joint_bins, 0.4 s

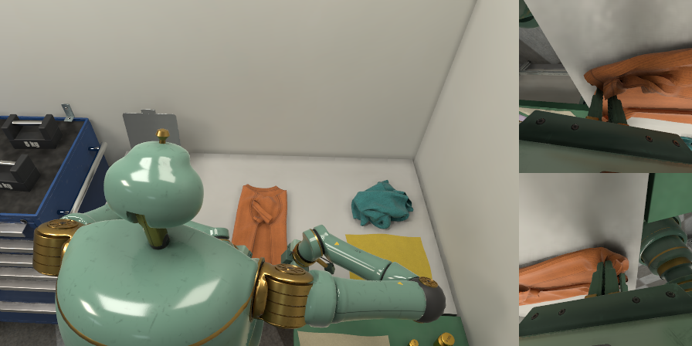R joints 52 69 -78 131 -124 69 -62, 298 -202 46, -8 41 -91, -99 -17 1, 2. L joints 59 11 -96 110 -152 73 -15, 265 -116 17, -6 -49 -87, 99 -11 0, 10. Torso joints 326. Base. Camera -282 -278 1131, 66 16 -74, 23 -97 -1

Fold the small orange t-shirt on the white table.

128 128 128 128 128 128 128 0 128 128 129 127 128 127 128 1 128 128 128 128
